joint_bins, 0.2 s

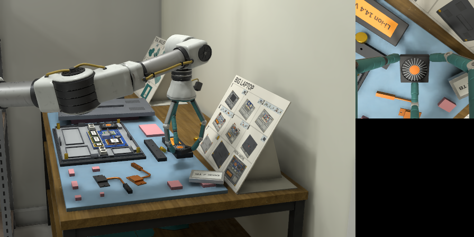R joints 114 42 -86 62 -90 101 -72, 722 -289 71, 1 0 -100, 4 -100 0, 60, tips 0 -37 199, 31 18 200, -32 18 199. Torso joints 162. Base. Camera 255 -1649 553, 31 91 -27, 95 -32 1

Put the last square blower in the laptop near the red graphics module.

131 133 124 159 136 127 179 66 128 128 128 128 128 128 128 128 128 128 128 128 128
